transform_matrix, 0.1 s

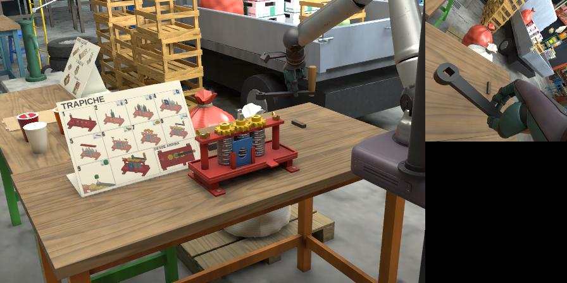R 601 -14 201, -8 -19 -98, 91 -42 0, 16, tips 15 31 124, 24 62 126, 6 62 125, -10 43 56, -22 42 51. Base. Camera -736 1049 707, 81 -44 -37, -49 -87 -5
matrix: 0.416 0.905 -0.084 0.601 0.885 -0.425 -0.189 -0.014 -0.207 0.004 -0.978 0.201; gripper: 0.016; thumb: 0.015 0.031 0.124; index: 0.024 0.062 0.126; middle: 0.006 0.062 0.125; ring: -0.010 0.043 0.056; little: -0.022 0.042 0.051
base: 0.000 0.000 0.000

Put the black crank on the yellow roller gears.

matrix: 0.256 0.965 -0.051 0.570 0.944 -0.261 -0.201 0.047 -0.208 0.004 -0.978 0.228; gripper: 0.002; thumb: 0.018 0.056 0.114; index: 0.021 0.047 0.121; middle: 0.005 0.052 0.121; ring: -0.010 0.044 0.056
